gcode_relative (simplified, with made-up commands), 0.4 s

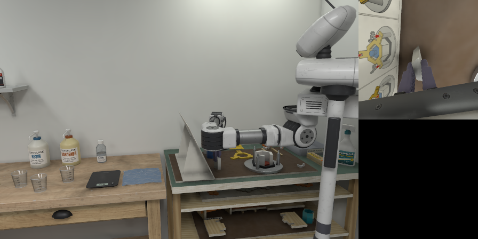R 655 -122 892, -1 1 -100, -52 -85 0, 14. Base. Camera 89 1214 1416, 50 -84 -21, -86 -51 -3

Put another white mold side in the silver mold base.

G91 G1 X-19.0 Y-8.9 Z22.9 A0.0 B0.0 C-7.4 S10.5
